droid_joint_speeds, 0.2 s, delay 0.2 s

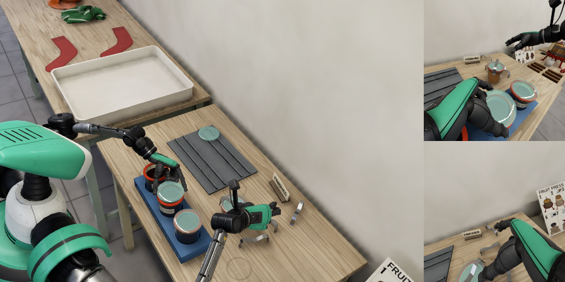R joints 63 76 -37 111 59 -52 93, 630 -314 193, 49 58 -65, 77 -64 0, 96, tips 15 -12 123, 24 105 124, 7 107 125, -10 40 66, -21 39 60. L joints 80 42 -63 115 80 -52 55, 476 -58 134, -31 -61 -73, -89 45 0, 63, tips 14 6 124, 15 -98 126, 6 -45 62, -10 -43 56, -22 -42 51. Torso joints 157. Base. Camera -8 -814 1186, 48 56 -68, 78 -62 5

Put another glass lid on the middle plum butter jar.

[0.00, 0.00, 0.00, 0.00, 0.00, 0.00, 0.00, 0.00, 0.000, 0.000, 0.000, 0.000, 0.000, 0.000, 0.000, 0.000, 0.000, 0.000, 0.000, 0.000, 0.000, 0.000, 0.000, -0.04, 0.01, -0.02, 0.00, -0.03, 0.03, -0.02, 0.50, 0.005, 0.001, 0.000, 0.000, 0.000, 0.000, 0.000, 0.000, 0.000, 0.000, 0.000, 0.000, 0.000, 0.000, 0.000, 0.000, 0.000, 0.000, 0.00]
